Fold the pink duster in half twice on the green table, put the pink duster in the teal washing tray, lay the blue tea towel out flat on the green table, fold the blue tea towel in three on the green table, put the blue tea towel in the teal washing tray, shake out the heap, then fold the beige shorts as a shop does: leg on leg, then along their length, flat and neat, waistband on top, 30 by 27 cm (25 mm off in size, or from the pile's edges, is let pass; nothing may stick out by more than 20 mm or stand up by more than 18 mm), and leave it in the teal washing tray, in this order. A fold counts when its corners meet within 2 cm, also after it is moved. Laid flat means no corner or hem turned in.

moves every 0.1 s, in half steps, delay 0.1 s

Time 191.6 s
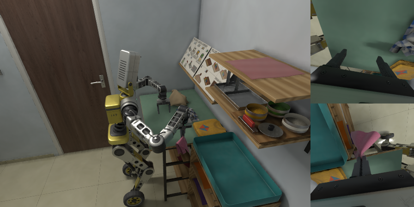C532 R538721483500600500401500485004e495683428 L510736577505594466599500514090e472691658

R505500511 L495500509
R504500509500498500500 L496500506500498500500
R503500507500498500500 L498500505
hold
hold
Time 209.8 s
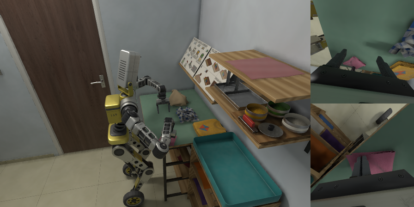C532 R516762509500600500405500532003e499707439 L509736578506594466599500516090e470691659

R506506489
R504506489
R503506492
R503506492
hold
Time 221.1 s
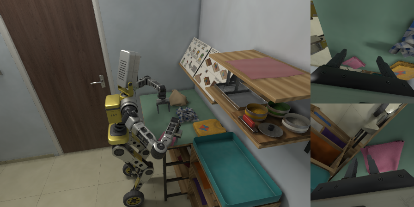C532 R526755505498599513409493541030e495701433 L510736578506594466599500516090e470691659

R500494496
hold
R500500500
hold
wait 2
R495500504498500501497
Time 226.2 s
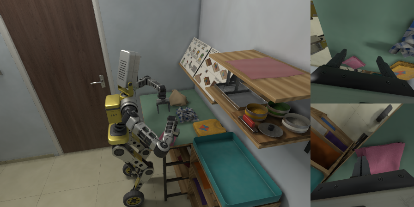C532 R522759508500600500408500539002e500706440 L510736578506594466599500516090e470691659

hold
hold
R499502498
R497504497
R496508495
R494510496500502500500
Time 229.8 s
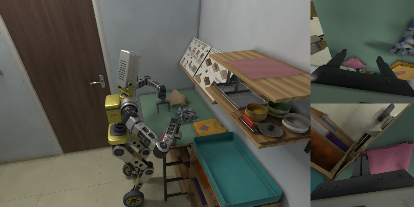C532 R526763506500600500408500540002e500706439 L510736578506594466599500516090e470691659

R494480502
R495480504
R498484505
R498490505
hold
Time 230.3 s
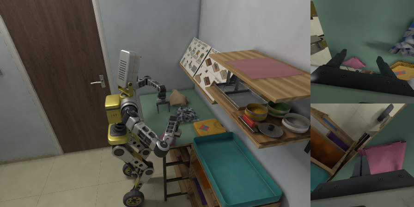C532 R525758507500600500408501540002e501704439 L510736578506594466599500516090e470691659

hold
hold
R504502500500498500500
R506504499500496500500
R508508499500494500500
R510512498500492500500
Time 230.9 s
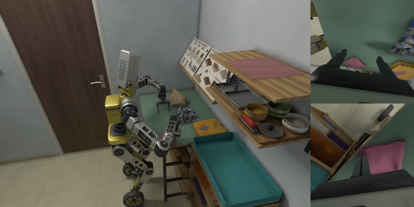C532 R526758507500600500408500539002e501704439 L510736578506594466599500516090e470691659

R511516500500492500500
R508518499500492500500
R504518498500494500500
R500516500
R500512500
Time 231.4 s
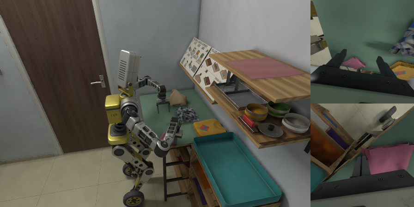C532 R528762507500600500405500532002e501705440 L510736578506594466599500516090e470691659

R500508500
R500504500
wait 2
R498504501
R496504502500502500500
R494504501
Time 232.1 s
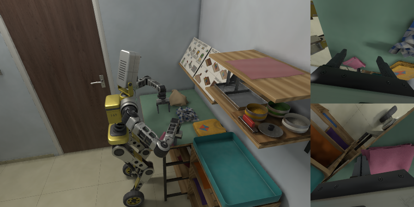C532 R528763507501600500405501532002e501706440 L509736578506594466599500516090e470691659

R492504501501504502500
R489504500
R487504501500504500500
R487504501500504500500
R487504501499504503500
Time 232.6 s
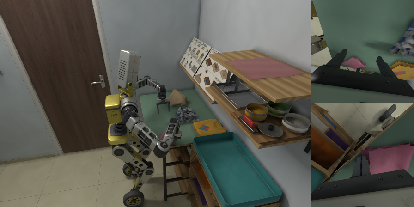C532 R526763507501600500407501535002e500706440 L510736578506594466599500516090e470691659

R487504501499504503500
R489504500
R491504500500502500500
hold
R494504501501502502500
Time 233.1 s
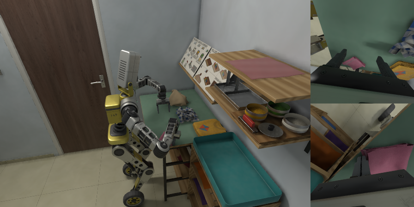C532 R524763507501600500407501538002e500706439 L510736578506594466599500516090e470691659

hold
hold
R495504498
hold
R495504493498502501500
R494504492498504501500
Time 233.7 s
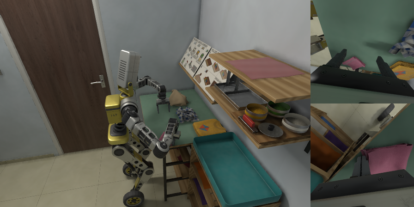C532 R524763507501600501408500539002e500706439 L510736578506594466599500516090e470691659

R496504491
R496504491501504502500
hold
R498504494498502501500
R498504494
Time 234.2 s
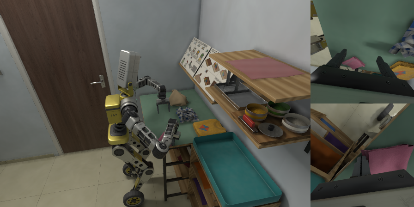C532 R523763506500600501409500541002e499706438 L509736578506594466599500516090e470691659

hold
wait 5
R498500496
R500494496
R501486497
R500480500
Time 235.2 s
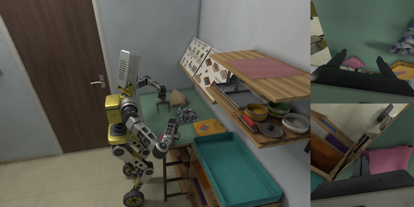C532 R523762505500600500409500542002e498705437 L510736578506594466599500516090e470691659

R497478503
R495480504
R495486504
R495492504
hold
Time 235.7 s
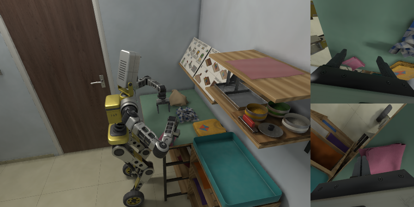C532 R522757506500600500409500542002e499704437 L510736578506594466599500516090e470691659

R500498500
hold
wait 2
R506494498500496500500
R511488495500492500500
R504484500500486500500
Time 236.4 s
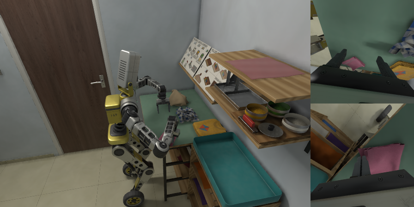C532 R523757506500600500409500541002e500704438 L510736578506594466599500516090e470691659

R494484507500484500500
R480486515500486500500
R471490519500488500500
R467500519500488500500
R467508519500488500500
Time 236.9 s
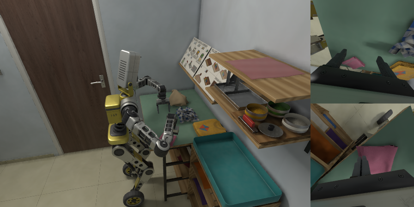C532 R520753508500600500404500529002e501703439 L510736578506594466599500516090e470691659

R470514517500488500500
R477518512500490500500
R484516509500494500500
R489512505501496502500
R494508502
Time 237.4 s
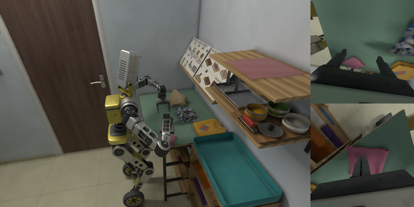C532 R513756512500600500402501520002e502706441 L510736578506594466599500516090e470691659

hold
R500500500
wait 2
R501502497
R502504495499502498500
R502508490500504500500
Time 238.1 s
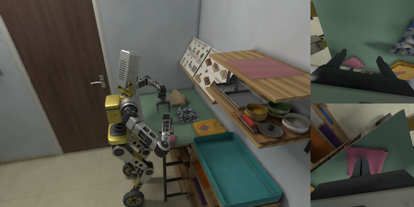C532 R512757512500600500402500519002e501706441 L510736578506594466599500516090e470691659

R502512490500506500500
R502514490500508500500
R501514493500508500500
R500516496
R500516500500502500500
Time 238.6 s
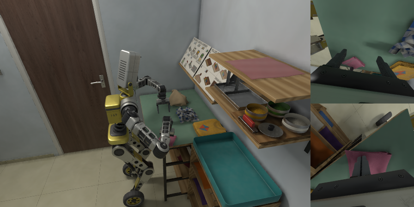C532 R513760510500600500403500524002e499707439 L510736578506594466599500516090e470691659

R500512500
R500508500
hold
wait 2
R502506499
R504506498
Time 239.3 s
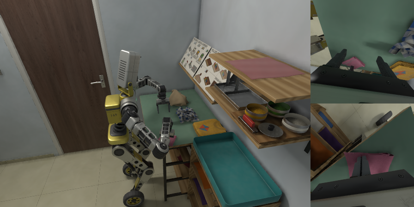C532 R513762510500600500403500525002e499708439 L509736578506594466599500516090e470691659

R505506496
R508506492
R509506492
R509506490
R509506490
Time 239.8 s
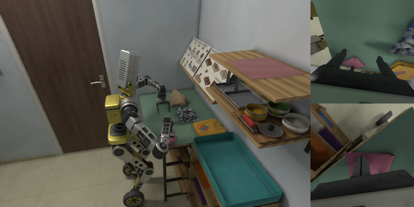C532 R514762509500600500403500525002e498707438 L509736578506594466599500516090e470691659

R509506490
R509506490
R509506490
hold
R506506493
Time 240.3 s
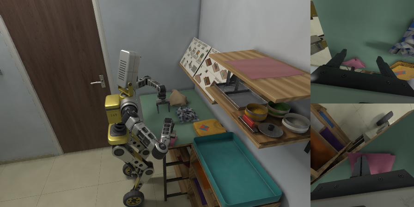C532 R515762507500600500403500525002e498706437 L509736578506594466599500516090e470691659

hold
hold
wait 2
R501500497
R501494497500500500507
R502486499503502501500
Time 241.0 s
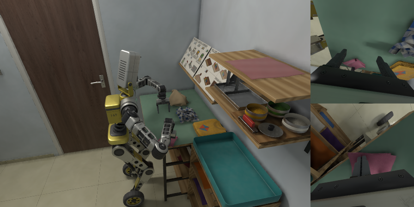C532 R516762507500600500403500525002e498706437 L510736578506594466599500516090e470691659

R503478501504504500513
R504476505507508501500
R507478506510508502503
R507482506510506502500
R506488504506504499500
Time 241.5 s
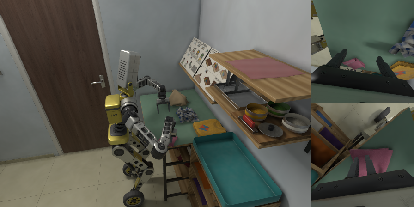C532 R517757507499600507405497530020e497704435 L510736578506594466599500516090e470691659

hold
R500500500500502500500
R500500500
hold
hold
R502498495505504502503 L499504494
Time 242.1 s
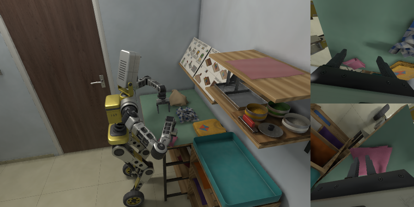C532 R517756508499600508405496532020e496703434 L510736578506594466599500516090e470691659

R502494490513508505507 L500508485503500501497
R504490485518512507500 L499512478505500502500
R505488482518514507505 L500514476506500499497
R505490482521518508500 L499514472506500499500
R504490483524518511505 L498516470507500501500
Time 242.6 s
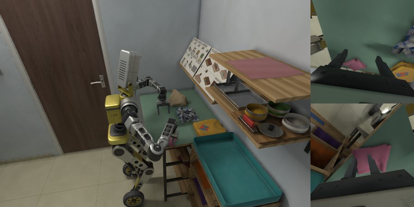C532 R518754505496598520409488539032e490700428 L509738574505595469599500516084e475692656

R503492481526518510500 L500518470507500501500
R505492482526518510504 L501518471507500501495
R504494485524518511500 L499516472507500501500
R504496485523518514500 L499516472507498501500
R503500486524516516500 L500516474507498501500
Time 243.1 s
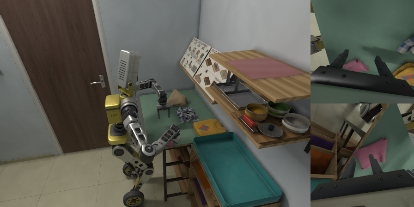C532 R519751500492590544419469549041e479693420 L509743566504597476599500516079e484695647

R503500486524514516503 L498518475507500501497
R503502486523514518500 L498516475507502501500
R503504486523514518500 L498516475507500501500
R503506488523514518500 L498516475507500501500
R503508488523514518503 L498516475507500501497
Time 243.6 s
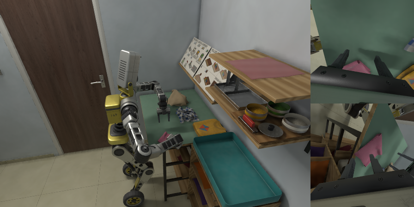C532 R520752496486575564433445550044e474690417 L509747559503598483599500516076e490697639

R502510488523512518500 L499516477507500501500
R502510488523512518500 L499516477505500502500
R503510492524514520500 L497516477505500502500
R503510492523514518503 L498516479507500501497
R502510495523514518500 L499516478506500499500
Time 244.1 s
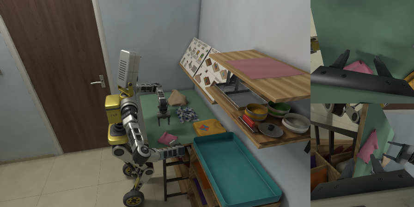C532 R521754493484556581451424543047e473692417 L508752552501599489599501516073e495699630

R501508497524512520500 L501516478506500499500
R500510500524508520500e510520509 L499514478507500501500
R500512500522506521500e514524511 L500514480
R500512500523504523500e511536515 L501514482504500500500
R498514501524504525500e508546518 L500514480
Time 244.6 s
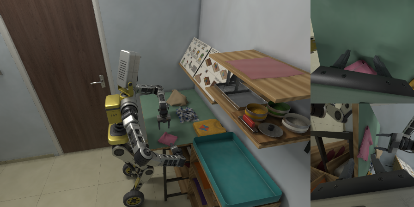C532 R522757492484534593470409528050e474698419 L508756546501600495599500516070e499700621

R500516500523504523500e504550520 L502514480504500500500
R500518500523504523500e501552523 L501514482504500500500
R500516500520504522500e500550524 L500514485503500501500
R500514500516502517500e497544523 L501512487503500501500
R500512500513502514500e495536519 L502508488
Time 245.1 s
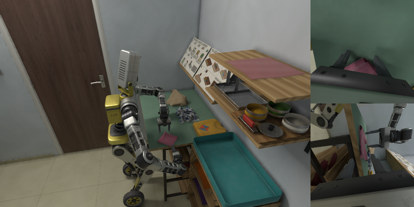C532 R521761492483509598492401508050e476712425 L508760542500600499599500516070e500702614

R500510500511502510500e498526516 L501506493502500499500
Re497514508
hold
hold
hold
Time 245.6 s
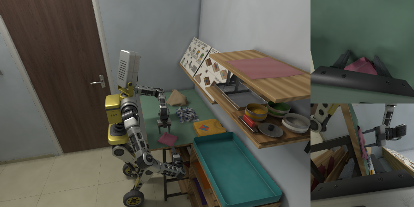C532 R521763492484500599500400500050e475718429 L508761540500600500599500516070e501702612

hold
L504502498
L507504495
L508506494
L510506493
L512506493
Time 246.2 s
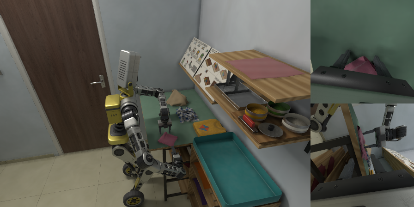C532 R521763492484500599500400500050e475718429 L510762539500600500599500516070e501703611

L512508493
L508506494
L507504497
hold
hold
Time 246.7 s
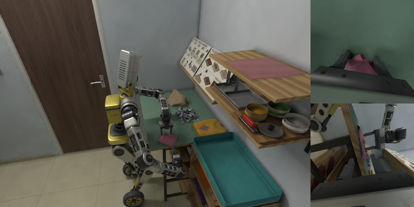C532 R521763492484500599500400500050e475718429 L512764538500600500599500516070e501703609

hold
L501500497
L501500493
L500500491
L502500490
L502500490
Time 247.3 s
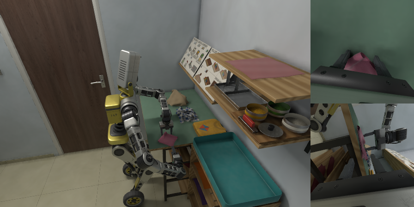C532 R521763492484500599500400500050e475718429 L513764536500600500599500516070e501703607

L502500488
L503500488
L503500488
L502500488
L502500490
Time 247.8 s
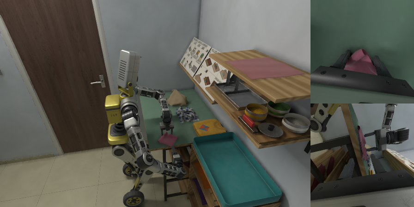C532 R521763492484500599500400500050e475718429 L513764533500600500599500516070e501703604

L502500490
L502500490
L501500493
L502500495
hold
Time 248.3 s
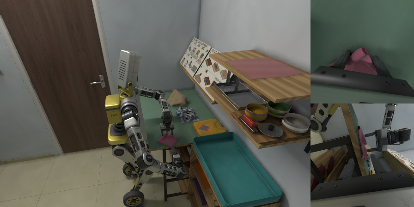C532 R521763492484500599500400500050e475718429 L514763531500600500599500516070e502703602

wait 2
L499500498
L500500496
L501500493
L502500490
L502500488
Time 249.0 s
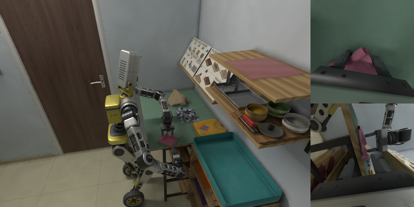C532 R521763492484500599500400500050e475718429 L514763530500600500599500516070e502703600

L502502490
L502502490
L503500488e502492490
L502500490
L502500495
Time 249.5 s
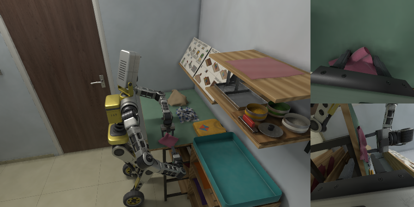C532 R521763492484500599500400500050e475718429 L515764527500600500599500516070e502703597

hold
hold
hold
L499494507500500500506
L497486514500500500510
L498476520498500501500
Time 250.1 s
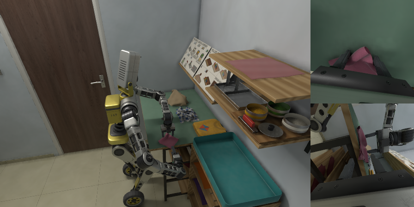C532 R521763492484500599500400500050e475718429 L515763526500600500599500516074e502702597

L498470525
L497466528496500500500
L499464527493500499500
L499462527490500498500
L497460523490500498500
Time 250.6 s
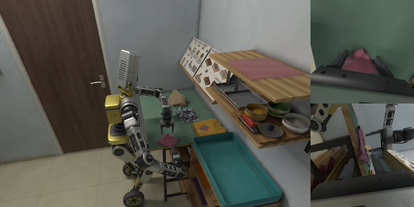C532 R521763492484500599500400500050e475718429 L514755533501600496599500516080e502699606

L496458521491500500500
L498458520491500500500
L497462519490500498500
L497468514491500500500
L498476510494500501500
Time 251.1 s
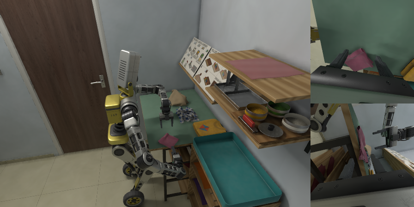C532 R521763492484500599500400500050e475718429 L513744539503599487599500516080e501696617

L499482507496500500500
L500490504497500499500
hold
hold
R494492502488500498490
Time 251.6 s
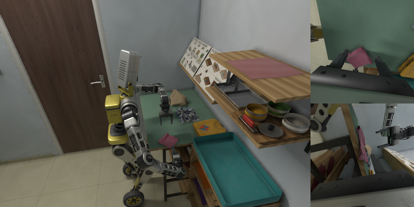C532 R521763492484500599500400500050e475718429 L513739541503598483599500516080e500695621

R489484505477500497480e478464468
R486482504472500497500e470460467
R488484503474500496500e477460473
R494488502
R498496501496500500500
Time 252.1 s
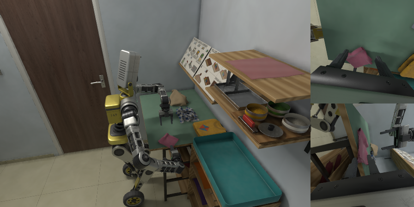C532 R519759493484519597497402519030e470709422 L513739541503598483599500516080e500695621

hold
R500500500
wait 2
R500500504
R499500507
R498500510e493512503
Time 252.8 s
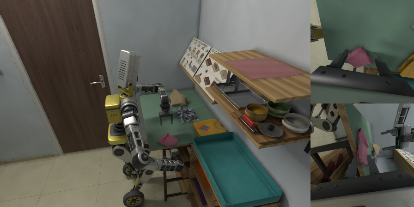C532 R519759494484521596497402521030e470708422 L513739541503599483599500516080e500695621

R497500514e491514504
R497502514
R499502513500500500497
R497502514
R497502514
